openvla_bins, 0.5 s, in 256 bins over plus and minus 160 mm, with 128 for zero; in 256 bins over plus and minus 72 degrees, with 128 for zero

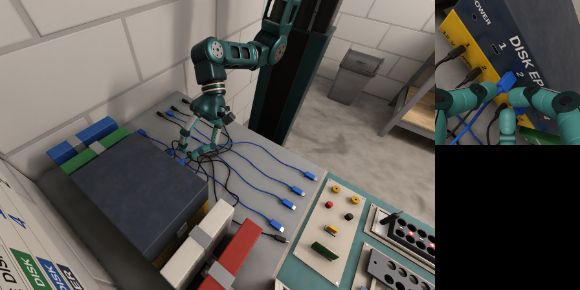R -80 12 525, -50 86 9, -86 -49 -13, 19, tips 0 -21 152, 8 5 147, -19 11 151. Base. Camera 542, 3 -64 -77

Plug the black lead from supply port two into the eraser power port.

130 83 162 127 151 155 43 128 128 128 131 130 130 129 127 129 128 128 128
